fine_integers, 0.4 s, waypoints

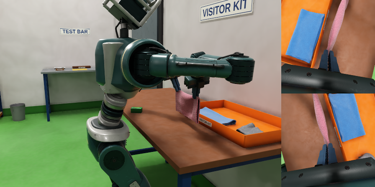R 384 -27 185, 21 39 -90, 98 -9 18, 4. L 393 176 182, 19 -40 -90, -98 -5 -19, 4. Base. Camera -249 -1028 434, 32 93 -20, 95 -32 -1
38394,-2747,18467,-21267,-20137,-6399,380,39256,17648,18238,20772,-20491,6407,399,0,0,0

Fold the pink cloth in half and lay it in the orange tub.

45758,-10209,19864,-22247,-20583,-8424,0,46382,9913,19659,21858,-20465,8636,0,-1,12,0
